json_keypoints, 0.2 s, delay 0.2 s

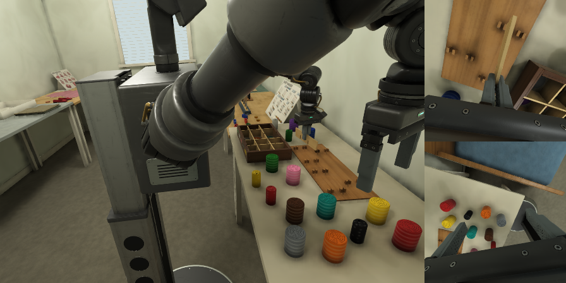R 419 -360 342, 0 0 -100, -90 -43 0, 110. L 628 331 95, 0 0 -100, -100 -9 0, 4. Base. Camera 110 -680 571, 6 91 -41, 99 -10 -7
{"right": {"points": [419.7, -360.2, 462.2, 478.0, -332.4, 342.0, 360.7, -388.4, 342.4]}, "left": {"points": [627.2, 331.0, 215.3, 615.5, 330.1, 95.3, 639.6, 332.3, 95.3]}, "base": [0.0, 0.0, 0.000]}

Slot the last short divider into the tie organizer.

{"right": {"points": [419.7, -359.6, 462.6, 478.1, -331.9, 342.4, 360.8, -387.9, 342.8]}, "left": {"points": [590.4, 372.0, 219.0, 580.5, 368.1, 99.0, 599.0, 376.1, 99.0]}, "base": [0.1, 0.0, 0.000]}
